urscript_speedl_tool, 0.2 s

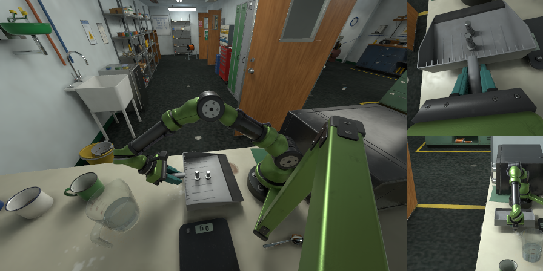R -106 483 321, 67 73 12, 17 0 -99, 26. Camera 558, 0 63 78, 100 0 0

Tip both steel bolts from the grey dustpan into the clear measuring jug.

speedl(in_tool([0.010, -0.016, -0.020, -0.14, 0.03, 0.14]), a=5)
rq_move(255)
